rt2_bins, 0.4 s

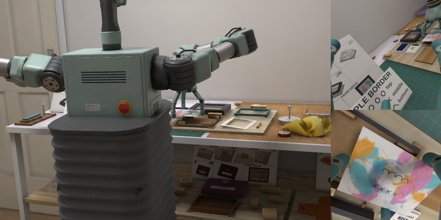R 474 -137 860, 0 0 -100, 12 99 0, 123, tips 0 -68 147, 61 34 147, -62 34 147. L 434 317 1029, 65 -75 -10, -74 -66 11, 142, tips 0 82 147, 71 -41 147, -71 -41 147. Base. Camera -1410 -550 1313, 94 25 -22, 25 -97 -5

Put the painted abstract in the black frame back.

0 126 103 128 128 128 128 60 128 128 128 128 128 128 128 128 128 128 128 128 128 128 128 0 128 128 128 128 128 128 128 128 128 128 128 128
